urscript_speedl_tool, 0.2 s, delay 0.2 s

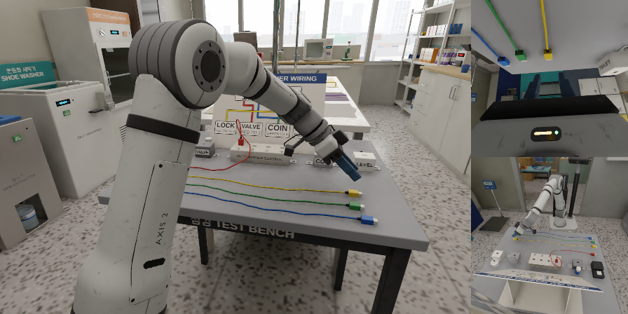R 288 303 586, 68 71 -18, 25 0 97, 36. Camera 373, -1 40 92, 100 3 0

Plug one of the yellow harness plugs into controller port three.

speedl(in_tool([0.062, -0.001, 0.063, 0.01, 0.00, 0.01]), a=5)
rq_move(172)
